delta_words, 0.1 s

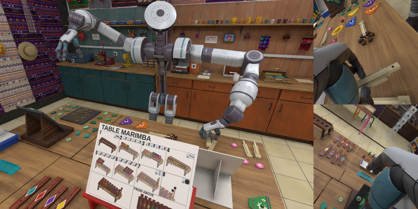R -549 158 1055, 0 100 0, -37 0 -93, 119, tips 21 -14 152, 30 130 154, 6 130 155. L 354 671 865, 1 100 1, 98 -1 -18, 10, tips 25 -36 133, 26 -79 135, 8 -54 79. Base. Camera 1536, 0 43 90, 100 -1 0

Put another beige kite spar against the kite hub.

R away 1 tipaway 0t500500500 L left 63 down 1 near 4 tipnear 1 ccw 7 close 10t500492498i501507497m500499499 B500500500
